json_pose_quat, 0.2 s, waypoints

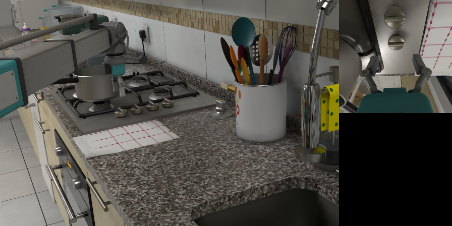R 776 -572 91, 0 0 -100, -100 0 0, 61. Camera -632 -172 486, 88 -36 -31, -40 -91 -8
{"arm": {"position": [0.776, -0.572, 0.091], "rotation": [0.001, -0.706, 0.708, 0.001], "gripper": 0.061}}

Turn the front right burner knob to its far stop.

{"arm": {"position": [0.776, -0.572, 0.049], "rotation": [-0.001, -0.703, 0.712, 0.002]}}
